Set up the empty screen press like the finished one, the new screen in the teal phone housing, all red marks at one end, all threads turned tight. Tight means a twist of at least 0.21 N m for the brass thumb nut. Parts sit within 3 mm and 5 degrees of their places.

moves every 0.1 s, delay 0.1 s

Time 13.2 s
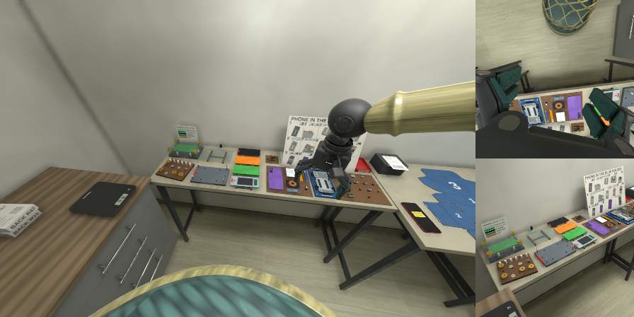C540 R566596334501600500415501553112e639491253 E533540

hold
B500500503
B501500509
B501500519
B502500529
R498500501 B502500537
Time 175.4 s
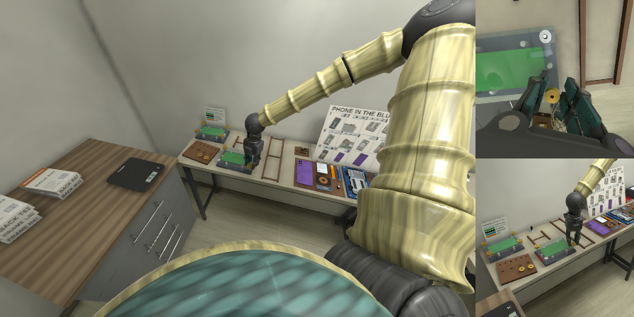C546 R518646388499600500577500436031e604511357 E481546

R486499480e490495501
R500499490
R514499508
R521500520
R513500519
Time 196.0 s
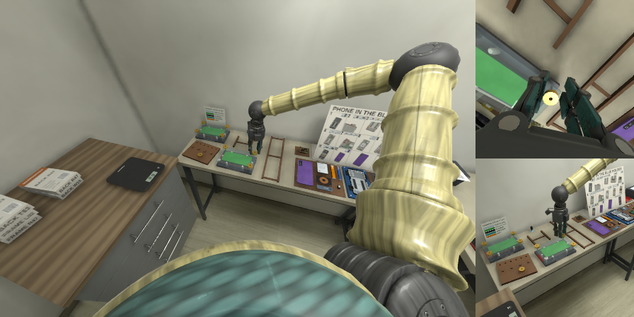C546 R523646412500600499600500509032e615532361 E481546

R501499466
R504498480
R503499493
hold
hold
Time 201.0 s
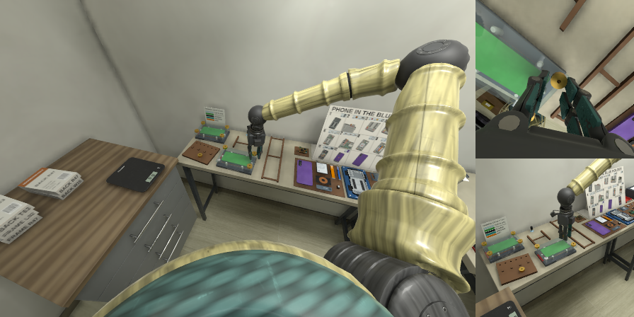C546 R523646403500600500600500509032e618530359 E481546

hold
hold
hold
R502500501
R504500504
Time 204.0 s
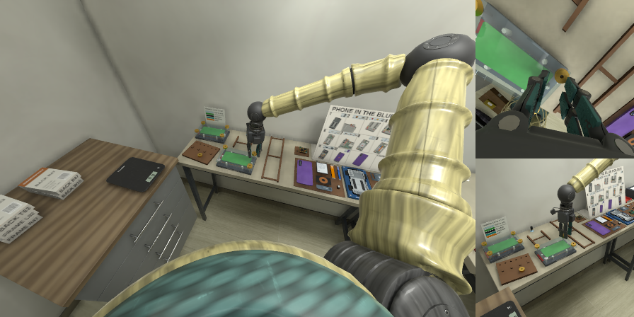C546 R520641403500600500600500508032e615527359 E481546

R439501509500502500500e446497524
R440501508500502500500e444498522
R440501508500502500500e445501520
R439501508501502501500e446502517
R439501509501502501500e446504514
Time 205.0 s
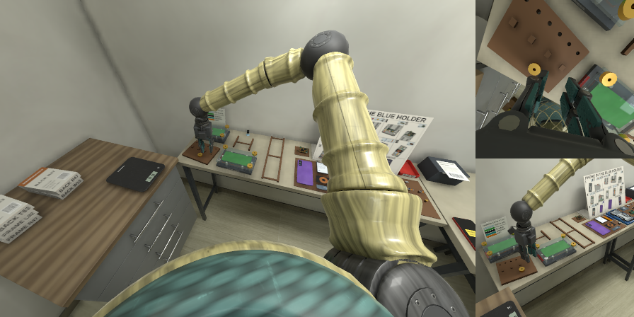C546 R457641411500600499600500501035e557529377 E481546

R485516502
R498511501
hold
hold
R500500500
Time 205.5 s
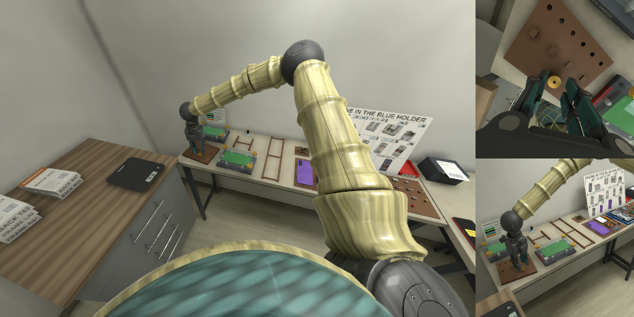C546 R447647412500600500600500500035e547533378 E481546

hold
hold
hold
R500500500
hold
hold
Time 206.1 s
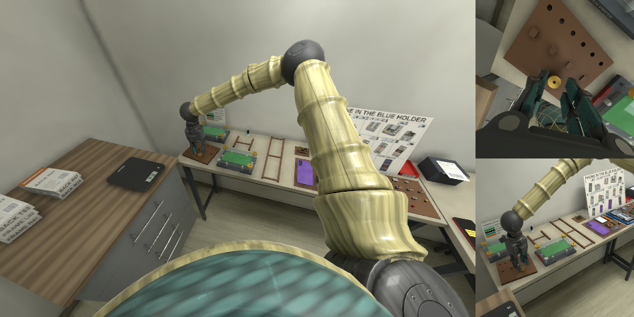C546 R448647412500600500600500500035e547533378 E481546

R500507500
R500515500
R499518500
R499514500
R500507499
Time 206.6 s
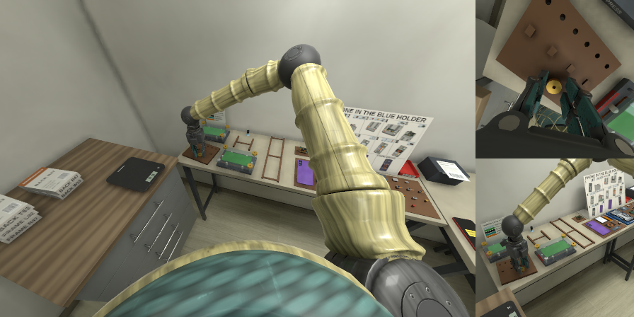C546 R447653413500600500600500500035e546536379 E481546

R500502499
hold
R500500500500500501466
R500500500
R500500500500500500500
hold
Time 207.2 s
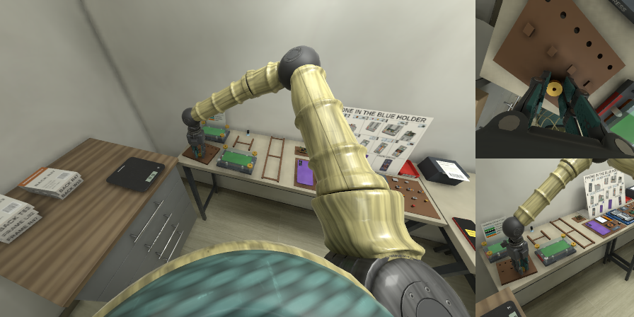C546 R448654413500600500600500500023e546537379 E481546

hold
hold
R500491499
R502483498e508492498
R514476490500499500500e521485496
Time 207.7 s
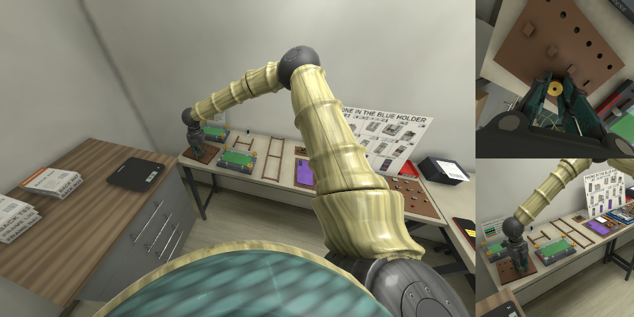C546 R448653412500600500600500500023e546536379 E481546

R528475481500498500500e533478493
R539477474500497500500e541476491
R543483470499496500500e545478489
R543487470499496499500e544482488
R540489472499496499500e540486488
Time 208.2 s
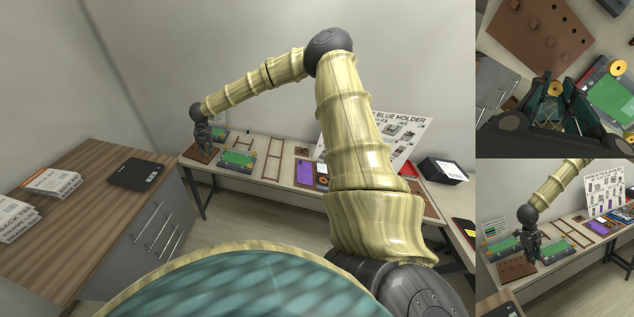C546 R463642402499600501600501505023e563526375 E481546

R529494479e529491492
R518500487
R508503495500499499500
hold
hold
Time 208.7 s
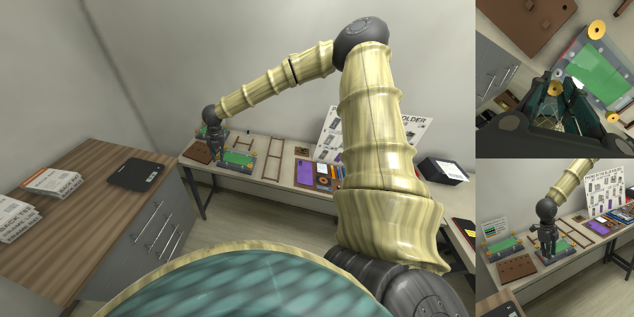C546 R476640393500600500600500509023e577522371 E481546

hold
hold
hold
R498500499
hold
hold
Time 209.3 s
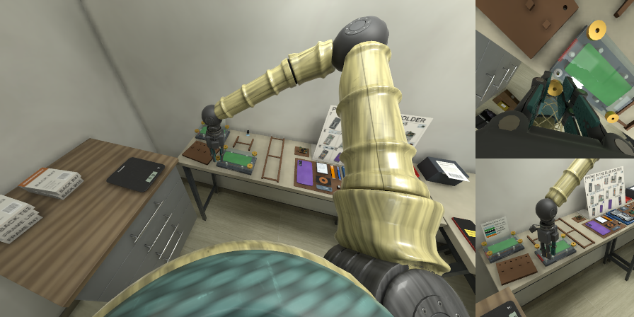C546 R476640393500600500600500509023e576521372 E481546

R500499500
hold
R500500501
R500503509
R500506516
R500506512
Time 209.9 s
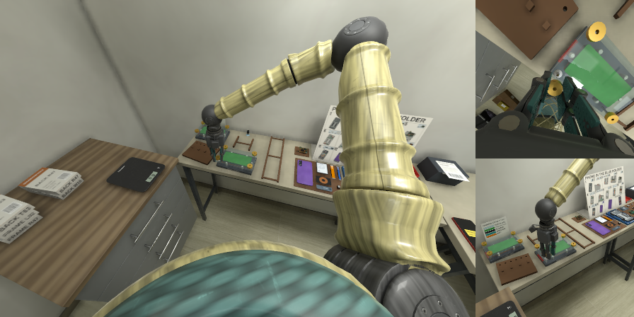C546 R476641395500600500600500509023e576522372 E481546

R500505504
R500503500500500500500
R499502499
R499503500
R500504500
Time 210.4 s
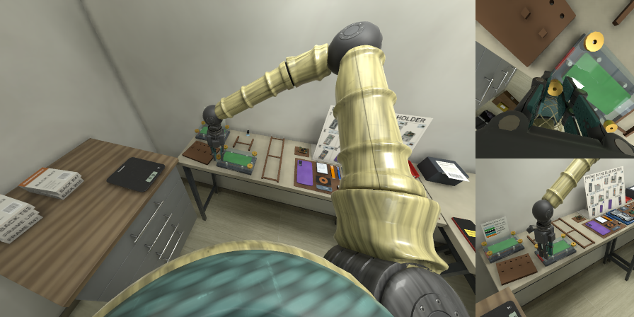C546 R476643398500600500600500509023e575524373 E481546

R500504499
R500504499
hold
hold
R500501500500500500510
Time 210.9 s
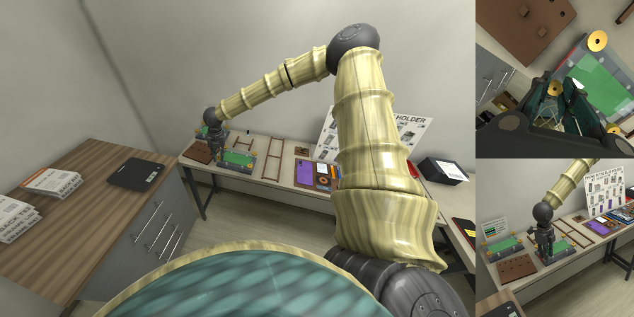C546 R476645398500600500600500509023e574525373 E481546

R500501500500500500508
hold
hold
R499499498
R499500490e502501500
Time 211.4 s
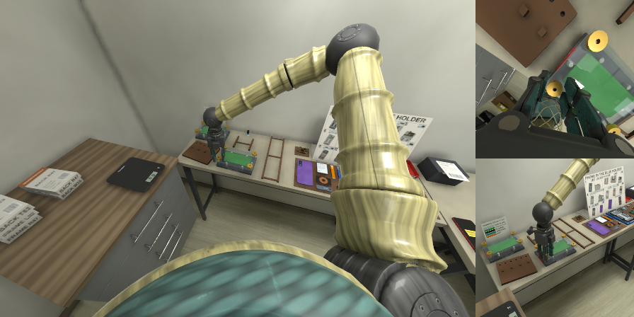C546 R476645398500600500600500509031e574525373 E481546

R499501483
R502501487
R505500498
R503500519
R499500533
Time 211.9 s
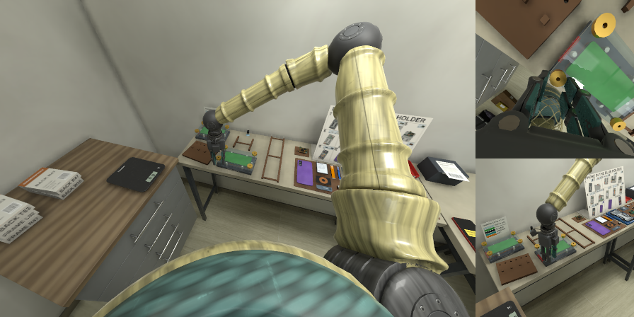C546 R477646393500600500600500509031e576524373 E481546

R495501527
R492500507e494505503
R495499481
R500499466
R504499473
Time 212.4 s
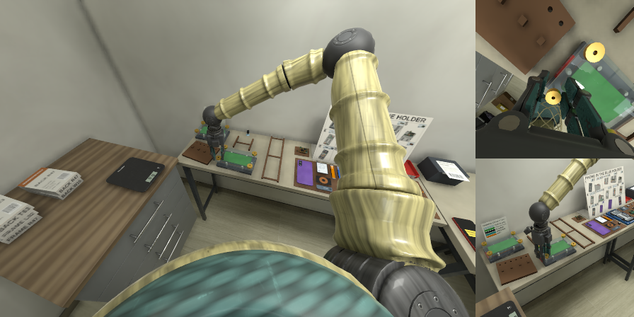C546 R475646399500600500600500509031e574526374 E481546

R506499491
R504500518
R500501534e500512505
R495501526
R492500506
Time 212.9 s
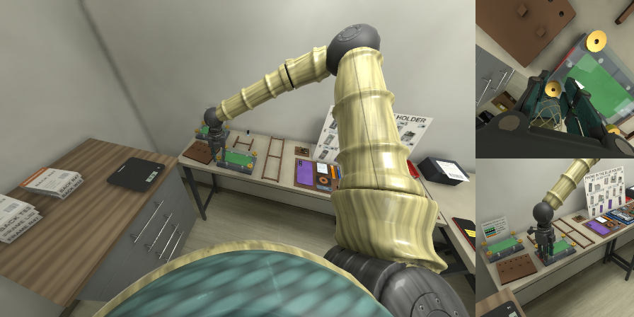C546 R477646400500600500600500509031e575526374 E481546

R495499481
R500499466
R504499473
R507498492e510500498
R504500517e507508502
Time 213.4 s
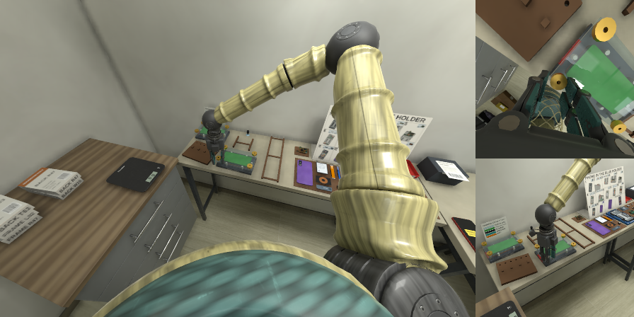C546 R476646393500600500600500509031e574523373 E481546

R500501533e499512505
R495501527
R492500507
R495500481
R500499466
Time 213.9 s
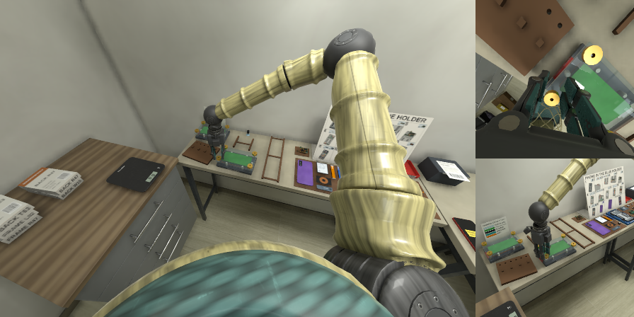C546 R475646402500600499600500509031e574527374 E481546

R504499473
R506498492
R505500518e507508502
R500501533e501513505
R495501526
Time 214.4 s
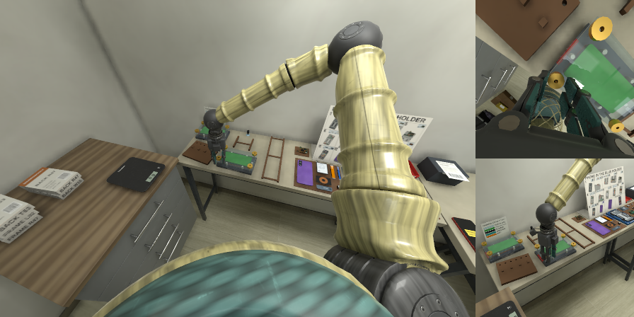C546 R477646396500600500600500510032e575525373 E481546

R492500507
R495499482
R500499466
R504499472e507493496
R507499492
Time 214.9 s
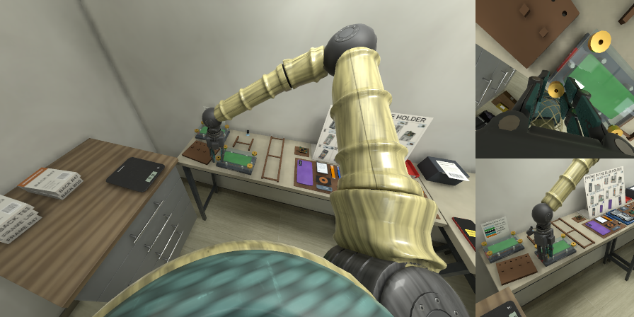C546 R475646396500600500600500509032e573524373 E481546

R505500518
R499501533
R495501526
R493500507
R495499481e499497499
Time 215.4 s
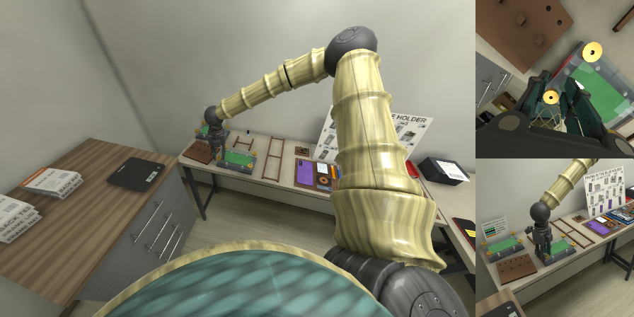C546 R476646402500600499600500509031e574526374 E481546

R500499466e504492496
R504499473e507493496
R506498492
R504500518
R500501534
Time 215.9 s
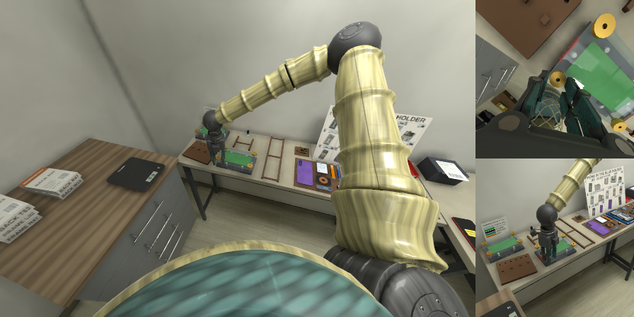C546 R477646394500600500600500509031e575525373 E481546

R495501526
R492501506
R495500481e498497499
R500499466e504492496
R502499472e506493496
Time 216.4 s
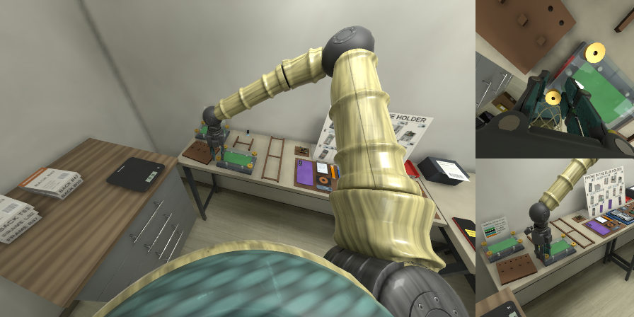C546 R475646399500600500600500509032e573526374 E481546

R503498486
R502499496
hold
hold
hold
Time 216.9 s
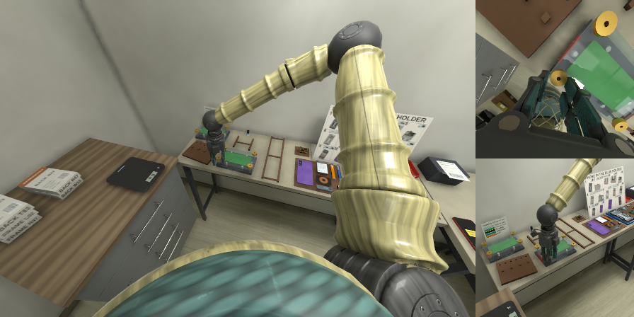C546 R476646392500600500600500509031e575524373 E481546

R502499501
R504499504
R502499519
R499500533
R495501526
R493501507
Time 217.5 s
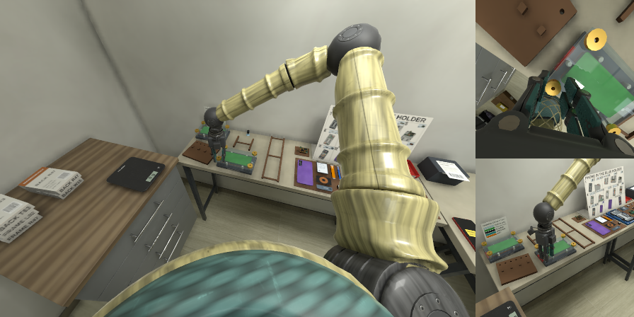C546 R477645399500600500600500509032e575525374 E481546

R495499482e498496499
R500498467e504491496
R504498473e507493496
R506498492
R504500517
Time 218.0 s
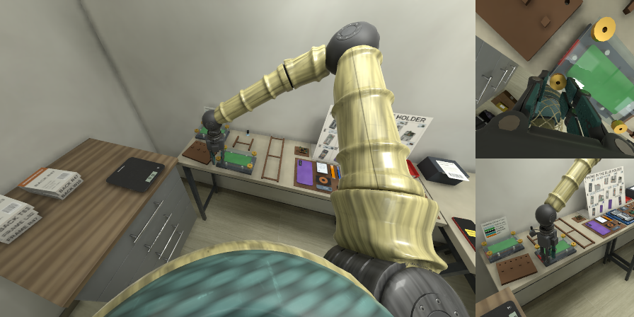C546 R476646393500600500600500509031e574524373 E481546

R500501532
R495501526
R492500507
R495499482e499497499
R500499467
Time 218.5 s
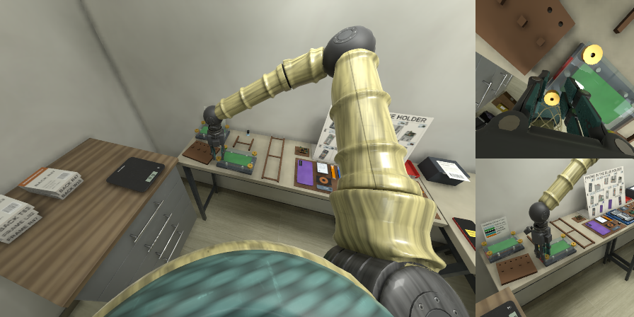C546 R475646401500600499600500509032e573526374 E481546

R504499474
R507499493
R505500517
R500501532
R495501526e496510505
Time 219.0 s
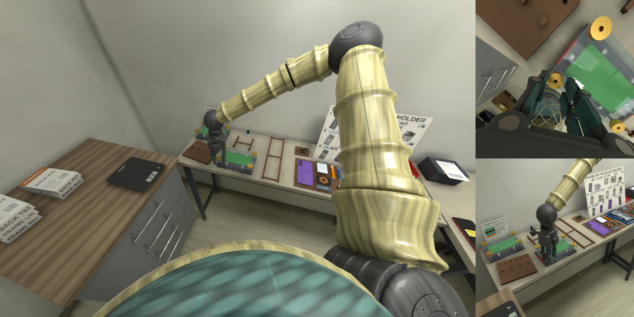C546 R477646395500600500600500510032e575524373 E481546

R492500507
R495500482
R499499467
R502499472
R503499487
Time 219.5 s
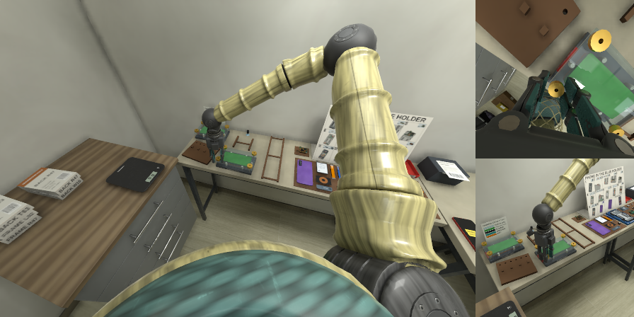C546 R475646395500600500600500509032e573524373 E481546

R502500496
hold
hold
R500499499
hold
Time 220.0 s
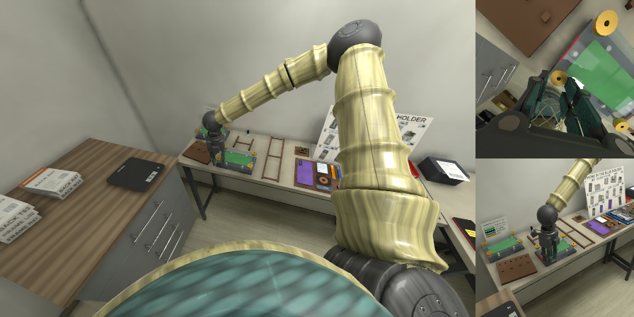C546 R476646392500600500600500509031e574523373 E481546

hold
hold
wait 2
R500499510
R499499518500500500486e502507503
R499499515
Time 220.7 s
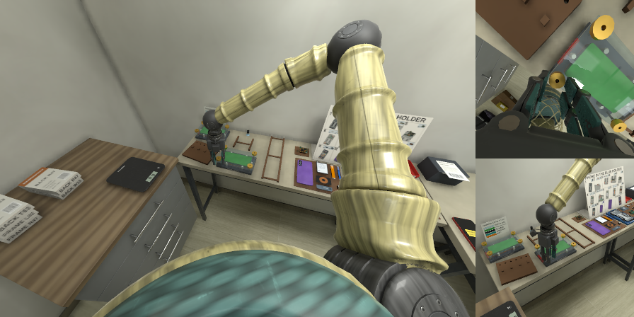C546 R476646395500600500600500509031e574523373 E481546

hold
hold
R500500502501504500500
R500500502501523500500
R500500502501543500500e490487496
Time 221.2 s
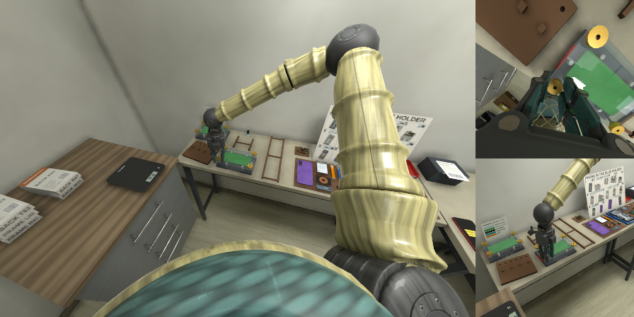C546 R476646396500600499600500503025e574525373 E481546

R500500502501553500500
R500500502501555499500e484481494
R500500501500555499500
R501500500500555499500e481479492
R501500500500555499500
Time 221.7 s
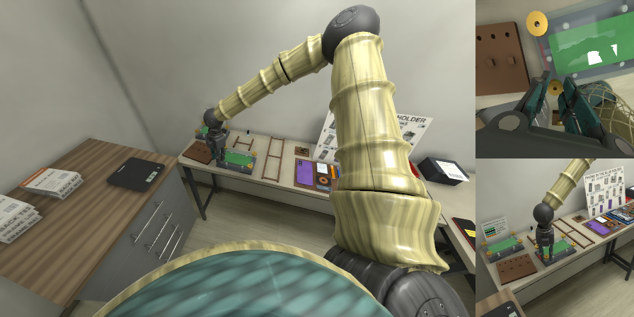C546 R476646397499600499560500420025e568517371 E481546

R500500499500555499500e477479490
R500499499500555499504
R500499499500555499500e473479489
R499499499500555499500
R499499499500553499500e470479487
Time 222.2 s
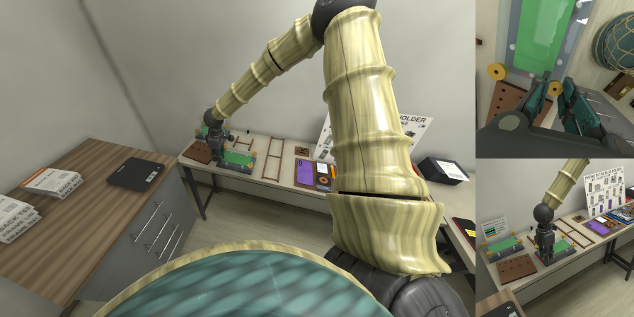C546 R476646397499600500464499407023e556506365 E481546

R500499499500540499500
R500499499500527499500
R500499499500521500500
R499499499500519500500
R499499499500519500500e489494495
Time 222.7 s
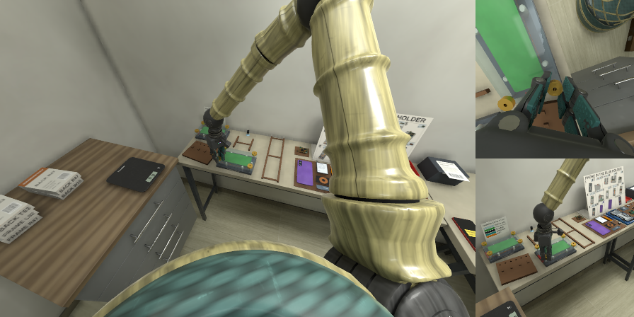C546 R476646397499600500418499443024e545498360 E481546

R499499499500519500500
R499499499500519500500
R499499499500519499500
R499499499500519499500
R499499499500519500500e490496494
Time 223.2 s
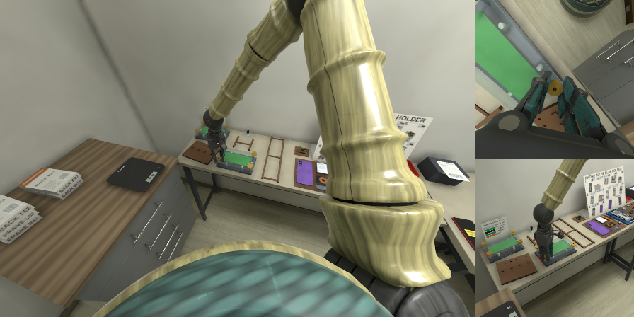C546 R476646397500600500404500473024e539495357 E481546

R499499499500519500500
R499499499500519500500
R499499498500519500500
R499499498500519500500
R499499498500519500500
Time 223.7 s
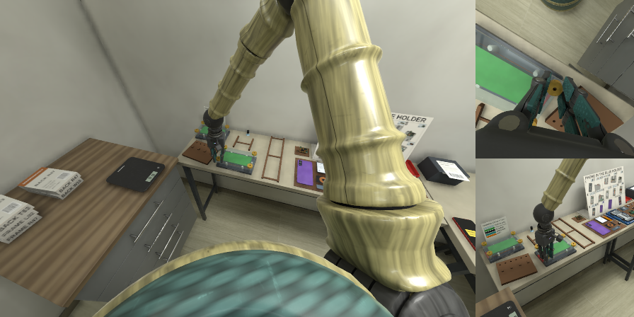C546 R476646397500600500400500506024e533493354 E481546

R499499498500520500500e489497495
R499499498500520500500
R499499498499519500500
R499499498499519500500
R499499498500520499500
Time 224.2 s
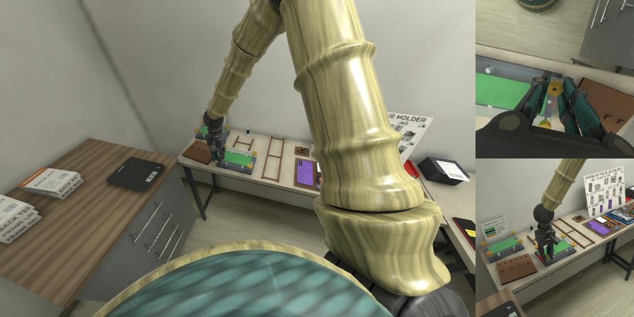C546 R476646397499600500408499538024e527491351 E481546

R499499498500520499500
R499499498500520500500
R499499498499519500500
R499500498499518500500
R499500498500513500500
